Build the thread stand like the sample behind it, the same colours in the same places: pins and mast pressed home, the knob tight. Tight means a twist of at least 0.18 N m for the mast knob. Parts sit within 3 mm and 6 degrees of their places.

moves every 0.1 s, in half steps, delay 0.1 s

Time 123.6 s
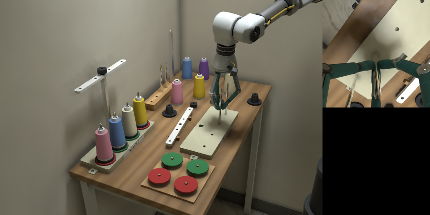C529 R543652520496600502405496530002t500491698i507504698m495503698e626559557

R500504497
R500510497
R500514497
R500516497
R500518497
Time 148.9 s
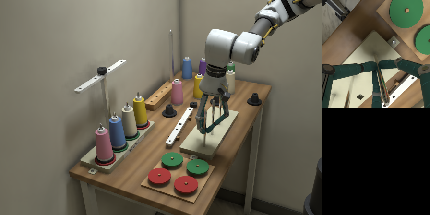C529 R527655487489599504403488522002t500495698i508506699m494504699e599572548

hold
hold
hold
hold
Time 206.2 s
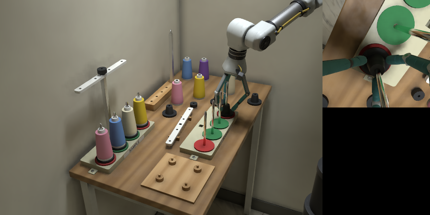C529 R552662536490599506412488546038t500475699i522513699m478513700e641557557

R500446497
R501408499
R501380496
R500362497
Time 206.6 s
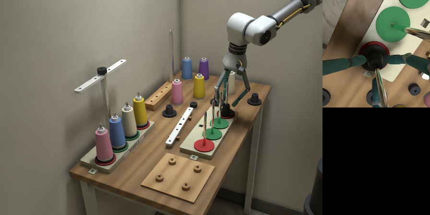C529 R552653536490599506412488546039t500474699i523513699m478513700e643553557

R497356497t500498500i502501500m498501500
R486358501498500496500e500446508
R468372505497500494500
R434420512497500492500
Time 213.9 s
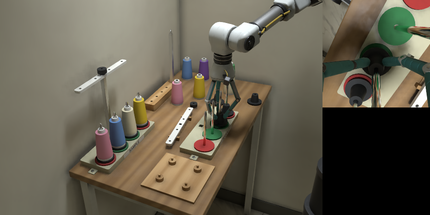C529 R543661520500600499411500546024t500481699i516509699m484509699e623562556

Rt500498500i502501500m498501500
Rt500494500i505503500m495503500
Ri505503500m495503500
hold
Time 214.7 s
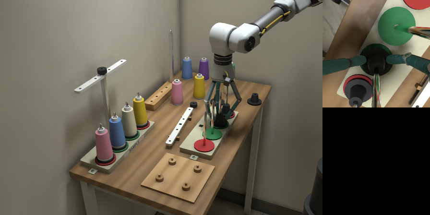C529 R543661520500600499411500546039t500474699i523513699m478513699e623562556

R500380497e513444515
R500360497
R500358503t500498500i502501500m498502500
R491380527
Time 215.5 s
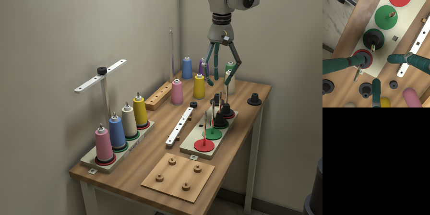C529 R541629527499600500411499546044t500472699i525514700m476514700e626548560

R492578615
R509584614e518512498
R524586612e527512498
R540584610
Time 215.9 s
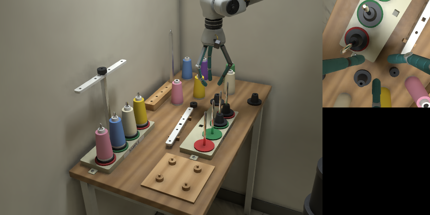C529 R538640545500600499411501546044t500472699i525514700m476514700e627550559

R551580604
R550568590
R544554568
R527532541
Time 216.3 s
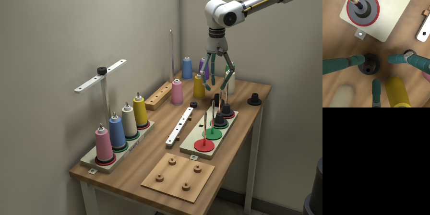C529 R545654563500600499411500546044t500472699i525514700m476514700e632552559

hold
hold
hold
hold
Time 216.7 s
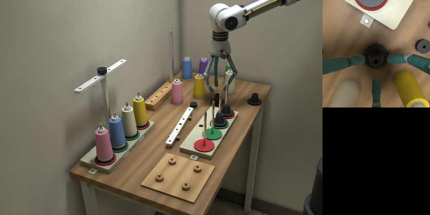C529 R548658568500600500411500546044t500472699i525514700m476514700e634553559

R501518496
R501538496
R501552496
R501552499t500502500i497499500m502498500
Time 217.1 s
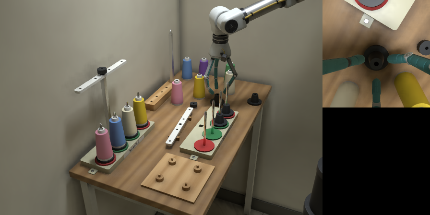C529 R548663568500600500411500546044t500472699i525514700m476514700e633555558

R501538499t500507500i493496500m507495500
R500522497t500511500i489494500m510494500
Rt500511500i490495500m510495500
Rt500502500i496498499m504498499
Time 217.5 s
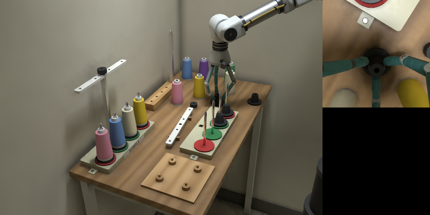C529 R548668568500600500411500546026t500481699i517509700m483509700e632557558

Rt500504498i492496497m508495497
Rt500507497i488493495m512493495
Ri489494496m511494496
Rm511495496
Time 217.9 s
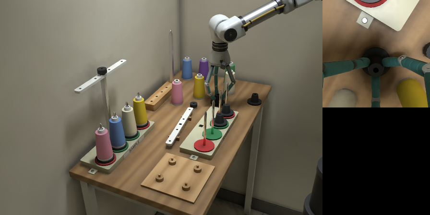C529 R548668568500600500411500546023t500482699i515508699m484508699e632557558

R501494496
R501472496
R497444492
R488410478e506462508
R474390457e500462508
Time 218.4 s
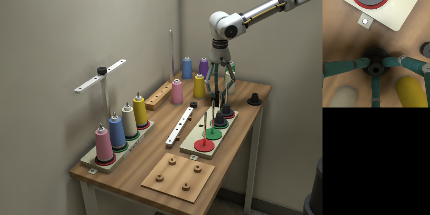C529 R548664568500600500411500546022t500482699i515508699m484508699e633556558

R458390431e482468508
R446400411
R441412393
R443418385
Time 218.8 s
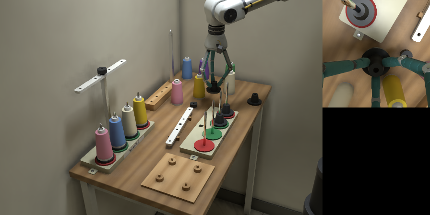C529 R542647558499600500411499546022t500482699i515508699m484508699e632551559

R453420377
R467422374
R484422370e462484500
R498424367e465482500
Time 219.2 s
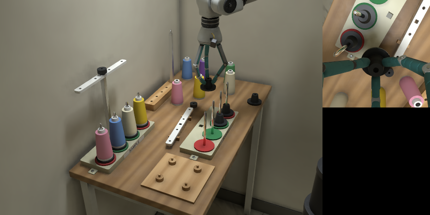C529 R534634536499600500411499546022t500482699i515508699m484508699e622549559

R512426367e467478500
R516436371
R517468396i491493496m511496496
R513500425
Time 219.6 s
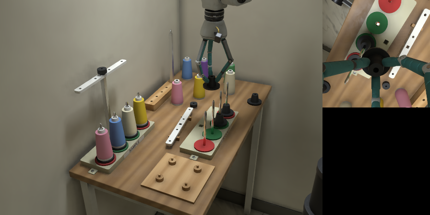C529 R535624516499600501411499546022t500482699i515508699m485508699e616547559

R508516459
R505514480i489495496m510495497
hold
hold
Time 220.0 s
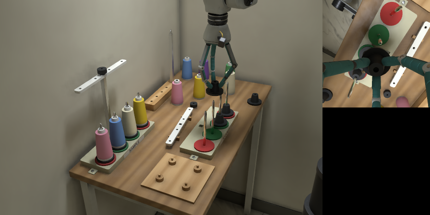C529 R536626512500600500411500546022t500482699i516508699m485509699e614549559

hold
hold
R495498479
R491498462
R490500449
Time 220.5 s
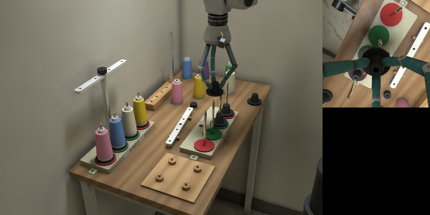C529 R536626510500600500411500546022t500482698i515508699m485509699e613549558

R490502449503500500500
R493508463
R498516479
R501524490m510494497
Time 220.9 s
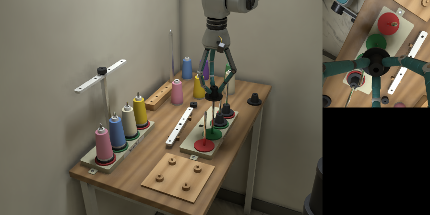C529 R535627503500600501411499546022t500482698i515508699m485509699e608551557

R501532496
R500540497
R500554497
R500576497
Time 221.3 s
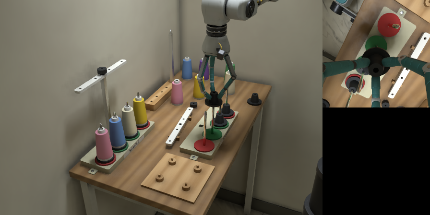C529 R535634503500600501411500546022t500482698i515508699m484508699e608554556

R500600497e507544490
R501616499e505552486
R500620497e502548486
R501604499e505546486
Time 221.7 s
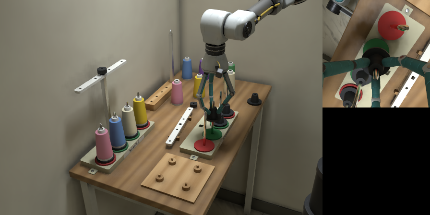C529 R534648503500600501411500546022t500482698i515508699m484508699e608560555

R503580497t500505498i493496498m508496497
R501550496t500502499i498499499m503499499
Rt500499500i501500500m499500500
R500508497t500499500i501501500m499501500
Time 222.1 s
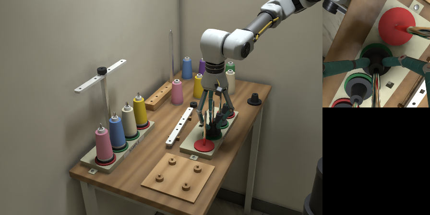C529 R535661503500600501411500546025t500481698i516509699m484509699e608567553

Rt500498500i501501500m498501500
Rt500497500i502501500m498501500
Rt500495500i505503500m495503500
Rt500496501
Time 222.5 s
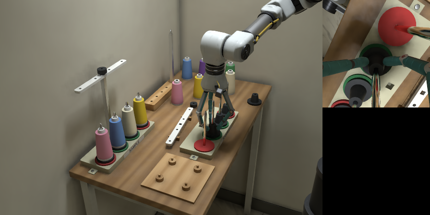C529 R535662503500600501411499546029t500478698i518510699m481510699e608567553

Rt500497501
R500494497i502501501m499501500
R500472497
R500444497t500499500
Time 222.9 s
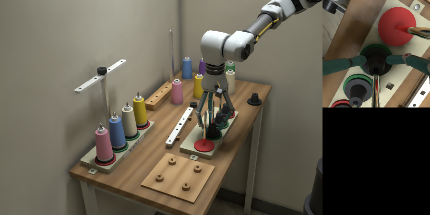C529 R535661503500600501411499546038t500474699i523513700m478512699e608567553

R500406497
R501378499e505438521
R501358499
R504354504t500498500i502501500m498502500
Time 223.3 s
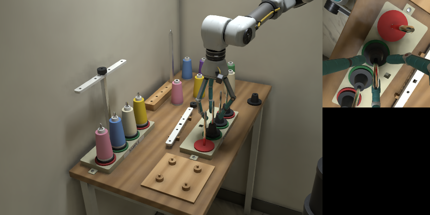C529 R534644503499600501411499546039t500473699i523513700m478513699e608559555

R521366522
R541390547
R565432574
R583474593499500499500
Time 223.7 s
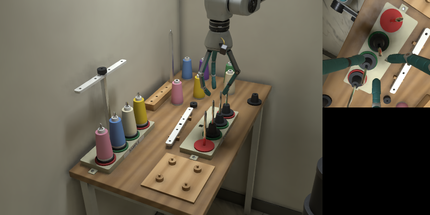C529 R539626509499600501411499546044t500472699i525514700m476514699e616549559

R590504606
R595520610
R593526611
R593528611
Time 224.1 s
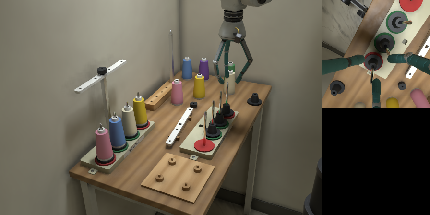C529 R552627525500600500411500546044t500472699i525514700m476514699e633547560

R593528611
R593526611
R593526611
R595530610
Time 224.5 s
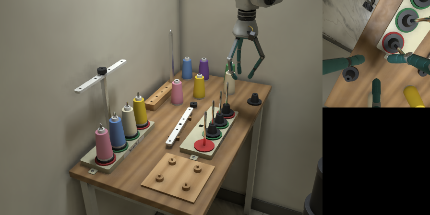C529 R566632543500600500411500546044t500472699i525514700m476514699e653543557

R590542606
R584560597
R570586581
R553604560
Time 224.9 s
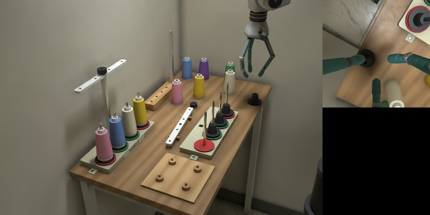C529 R580640559500600500411500546044t500472699i525514700m476514700e667539552

R534604537
R518588519500498500500
R509558505
hold
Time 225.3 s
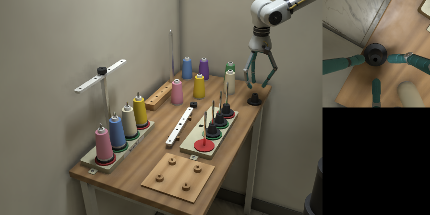C529 R586657566500600499411500546044t500472699i525514700m476514700e667542552

hold
hold
hold
R500518497
R500538497e483510506
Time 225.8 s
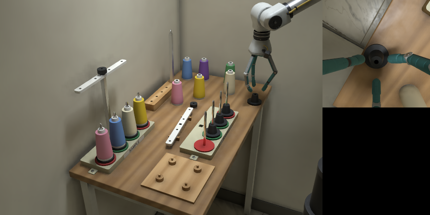C529 R586658566500600500411500545044t500472699i525514700m476514700e666543552

R500552497e476516508
R501552499t500502500i497498500m502498500e476514508
R501538499t500508500i492496500m507496500
R503522497t500512500i489494500m510494500
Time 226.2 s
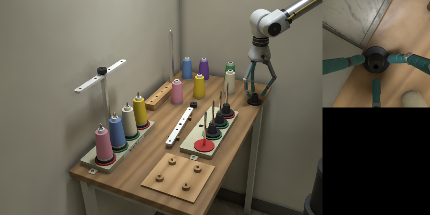C529 R586665566500600499411500546043t500472699i524514700m476514699e663544553

Rt500511500i495497499m510494500
Rt500504499i493496498m506497498
Rt500506497i489493496m510494496
R500498497500502500500t500508497i486492495m511493495
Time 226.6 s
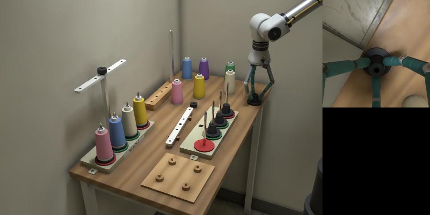C529 R586668566500600500411500545024t500482699i516509699m484510699e662545553

hold
Ri488494496
R500494497
R500474497
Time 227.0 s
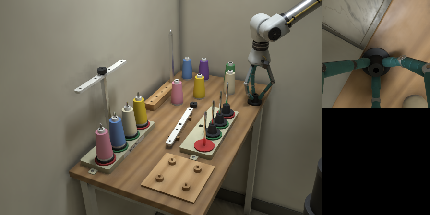C529 R586668566500600500411500546022t500482699i515509699m484509699e662545553

R497448492
R491418475
R481400453
R469402425
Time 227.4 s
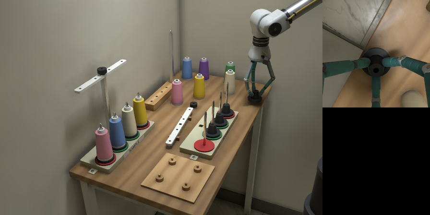C529 R586662565500600500411500546022t500482699i515509699m484509699e665543553

R458416401
R449432384
R446442379
R443446376
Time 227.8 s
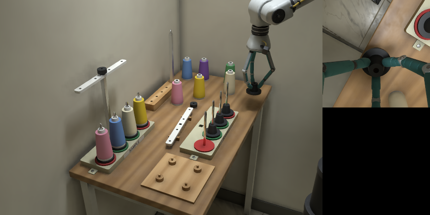C529 R580648552500600500411500546022t500482699i515509699m484509699e665542553

R442448378
R437450379e426518521
R430450384i489493496m512495496e409518522
R422448390
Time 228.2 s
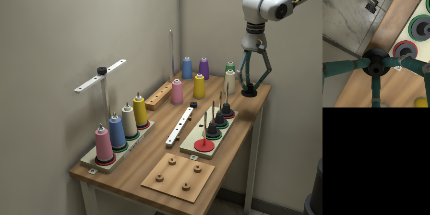C529 R569640531500600500411500546022t500482699i515509699m484509699e652546557

R414448396
R406448402t500506498i491494497m509495497
R402448406t500504499i493495498m507496498
R398448410e358506500
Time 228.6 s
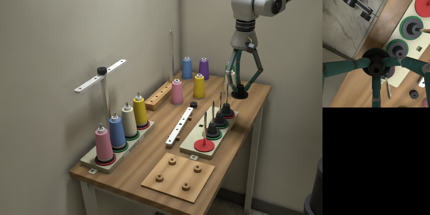C529 R555632515500600500411500546023t500482699i515508699m485509699e631549559

R396448412e355500491
R395452413t500505498i492496497e355494483
R401460416
R422488434
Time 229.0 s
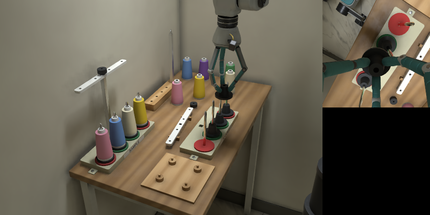C529 R539624502500600500411500546023t500482699i516508699m484509699e607549557

R447514454
R474524476
hold
hold
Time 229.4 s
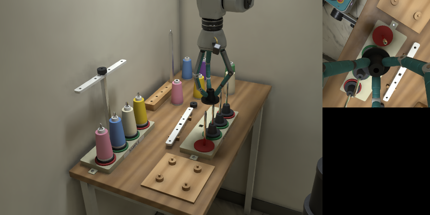C529 R530625495501600500411501546023t500482698i515508699m484509699e599551555

hold
hold
R494498480501500501500
R486498462502500504500
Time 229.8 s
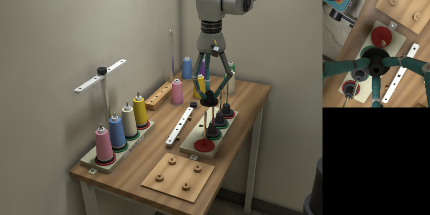C529 R530626494500600500411500546023t500482698i515508699m484509699e598552554

R481500450
R481502450502500504500
R487508464
R493516478
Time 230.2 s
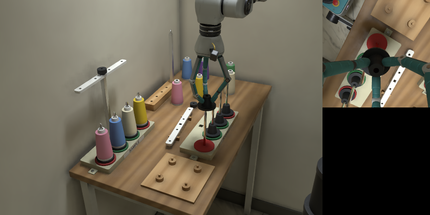C529 R527627487498600500411498546023t500482698i515508699m484509699e592554552

R498524490
R500530494
R500540497
R501552499
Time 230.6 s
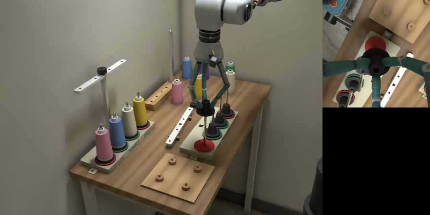C529 R526631486498600500411498546023t500482698i515508699m484509699e592557551

R500576500
R499600501e514546491
R500618500e512552487
R500622500
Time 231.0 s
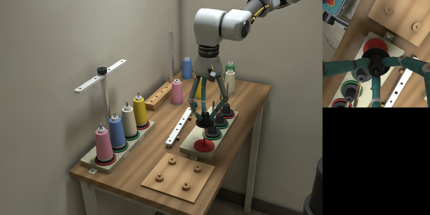C529 R526643487498600500411498546023t500482698i515508699m484509699e593561550

R501606499
R503582497t500503499i494497498m506497498
R501550496t500501500i498499500m502499500
R500526497t500499500i501500500m499500500
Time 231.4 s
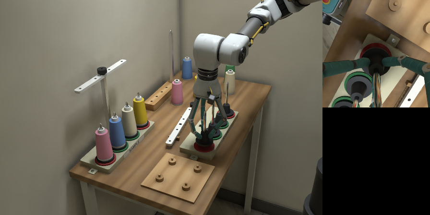C529 R526660487498600500411498546024t500481698i516509699m484509699e594571547

Rt500499500i501501500m499501500
Rt500498500i502501500m498501500
Rt500498500i502501500m498501500
Rt500495500i505503500m495503500
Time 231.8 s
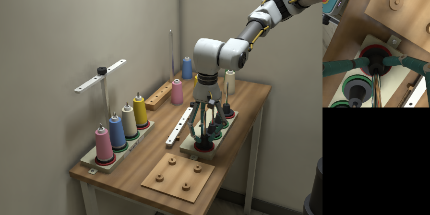C529 R526662487498600500411498546028t500480699i517510700m482510699e594571546

Ri505503500
Rt500497501
R503494497t500498501
R503472497
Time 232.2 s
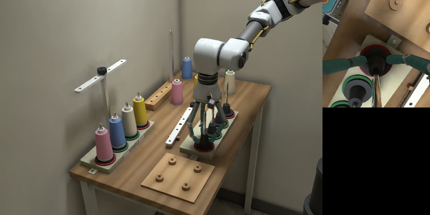C529 R526662487498600500411498546038t500475699i523513700m478513699e594571546

R501442499
R500406497e498452520
R499378499e495436523
R499360499e494428524
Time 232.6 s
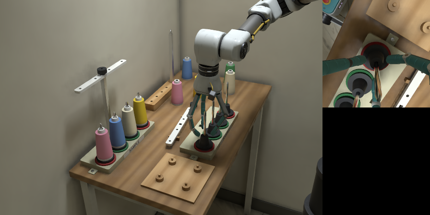C529 R526653487497600500411497546039t500474700i523513700m478513699e594568548

R502358507t500497500i502502500m498502500e498424523
R503386541t500492500i507504500m493504500
R506422582t500490500i509505500m491505500
R507462616m493504500
